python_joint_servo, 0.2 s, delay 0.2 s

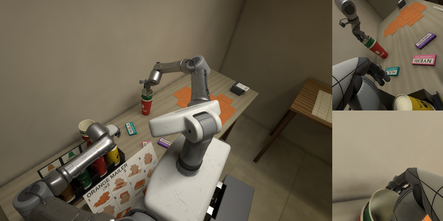R joints 70 86 -104 69 -104 32 -109, 611 -683 223, 7 5 -100, 62 -79 0, 83, tips 11 3 134, 25 103 137, 6 102 135, -11 100 131. L joints 66 19 -79 103 50 -51 15, 522 -195 225, 14 -2 -99, -7 100 -3, 77, tips 11 -5 134, 25 -98 136, 7 -97 135, -11 -44 71. Torso joints 883. Base. Camera 17 325 1164, 28 -67 -69, -87 -48 12
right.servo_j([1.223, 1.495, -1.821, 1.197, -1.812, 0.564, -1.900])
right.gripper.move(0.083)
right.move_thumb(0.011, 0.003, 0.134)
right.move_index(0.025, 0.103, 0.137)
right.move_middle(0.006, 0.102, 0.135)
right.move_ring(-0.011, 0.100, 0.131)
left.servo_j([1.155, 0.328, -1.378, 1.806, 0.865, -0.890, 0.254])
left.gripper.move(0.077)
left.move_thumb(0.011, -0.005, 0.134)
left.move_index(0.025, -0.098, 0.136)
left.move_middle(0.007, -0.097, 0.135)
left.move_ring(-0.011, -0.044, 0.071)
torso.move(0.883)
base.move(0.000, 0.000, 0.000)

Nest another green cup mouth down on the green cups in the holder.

right.servo_j([1.244, 1.519, -1.810, 1.213, -1.792, 0.592, -1.935])
right.gripper.move(0.067)
right.move_thumb(0.010, 0.008, 0.134)
right.move_index(0.025, 0.101, 0.137)
right.move_middle(0.006, 0.098, 0.135)
right.move_ring(-0.011, 0.098, 0.131)
left.servo_j([1.155, 0.328, -1.378, 1.804, 0.865, -0.890, 0.253])
left.gripper.move(0.078)
left.move_thumb(0.011, -0.004, 0.134)
left.move_index(0.026, -0.097, 0.136)
left.move_ring(-0.011, -0.044, 0.072)
